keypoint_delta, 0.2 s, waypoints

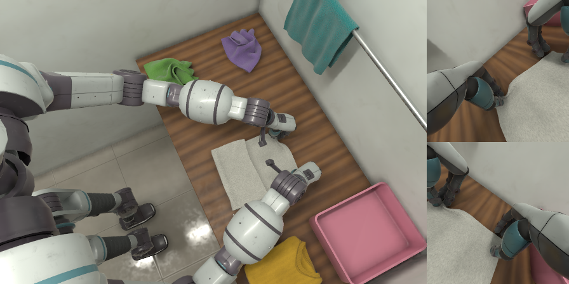R 320 1119 245, 2 100 2, 89 -3 46, 39, tips 22 28 153, 30 87 155, 6 87 155. L 254 1125 423, 0 100 0, -97 0 -22, 0, tips 22 -45 154, 31 -65 156, 4 -63 154. Base. Camera 1148, 0 94 33, 100 0 0

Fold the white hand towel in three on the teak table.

R501510500502500502494500498t500500500i500500500m500500500 L502504500496500500496500500t503464485i497526488m502510494 B500500500
